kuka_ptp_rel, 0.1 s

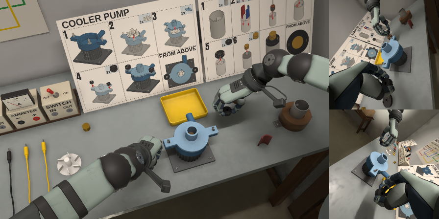R joints 127 21 41 82 12 -46 -84, 545 -64 116, 0 -1 -100, 10 99 -1, 20, tips 12 22 104, 18 53 105, 3 57 106, -10 51 102. L joints 146 53 47 133 45 1 -44, 433 171 113, 1 -1 -100, -86 51 -2, 20, tips 14 -23 104, 18 -55 105, 3 -57 105, -10 -51 102. Torso joints 631. Base. Camera 83 206 863, 55 -10 -83, -19 -98 0

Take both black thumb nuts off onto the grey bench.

R: PTP_REL {A1 -2.11, A2 -0.09, A3 -0.68, A4 0.53, A5 -1.01, A6 2.26, A7 -0.84}
R: GRIP(5.0)
R: SET_thumb({thumb_x -1.0, thumb_y -4.0, thumb_z 2.0})
R: SET_index({index_x 0.0, index_y 2.0, index_z 1.0})
R: SET_middle({middle_x 0.1, middle_y 0.9, middle_z 1.0})
L: PTP_REL {A1 -3.39, A2 0.10, A3 -1.35, A4 0.26, A5 -2.22, A6 3.82, A7 -1.82}
L: GRIP(4.6)
